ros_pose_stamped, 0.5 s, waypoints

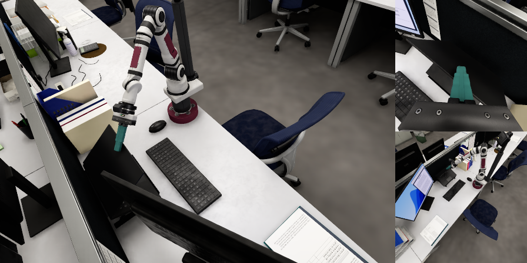R 237 -416 274, 38 -66 -64, -82 -57 10, 0. Camera 932 -444 1010, -57 32 -76, 59 80 -11
pose: {position: {x: 0.2373, y: -0.4156, z: 0.2738}, orientation: {x: 0.813, y: -0.401, z: 0.349, w: 0.235}}
gripper: {position: 0.0000}

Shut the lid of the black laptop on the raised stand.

pose: {position: {x: 0.2370, y: -0.3743, z: 0.1862}, orientation: {x: 0.827, y: -0.396, z: 0.322, w: 0.235}}
